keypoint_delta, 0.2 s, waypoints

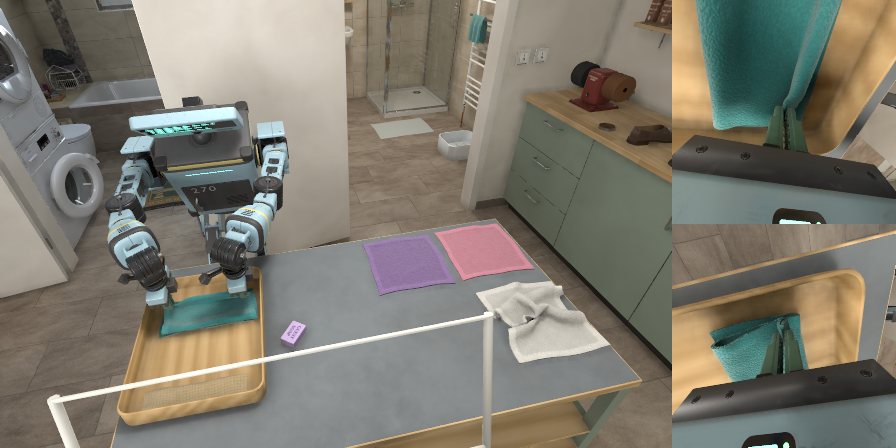R -534 867 785, -5 98 21, -19 -21 96, 5. L -321 868 825, -4 98 22, -19 -22 96, 4. Base. Camera 910, -3 60 80, 100 4 0

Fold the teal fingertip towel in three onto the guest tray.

R501502498502501494500499503 L500502498500499503502501494 B500500500
